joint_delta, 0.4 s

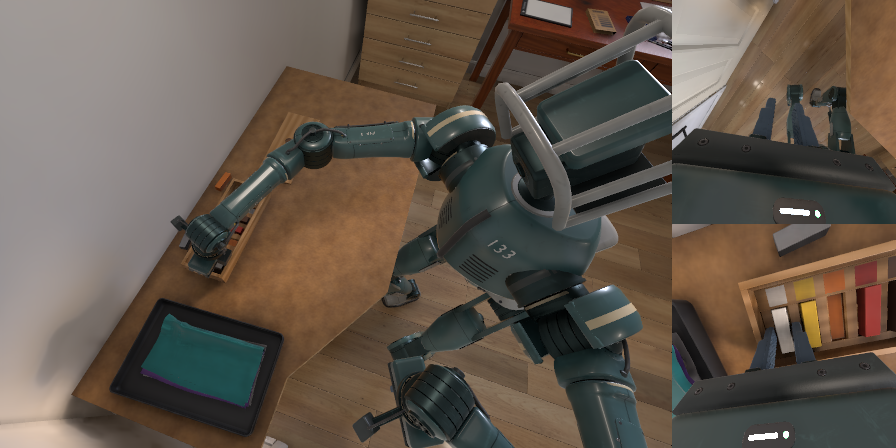R joints 88 19 -93 51 -104 81 -109, 656 -207 30, 20 -17 -97, -62 -79 1, 24. L joints 115 58 -94 121 -69 98 -126, 360 222 181, 0 0 -100, -18 -98 0, 24. Torso joints 290. Base. Camera 491 174 808, -20 -44 -88, -94 33 5

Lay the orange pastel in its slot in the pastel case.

R522502506505508524496500 B500500500
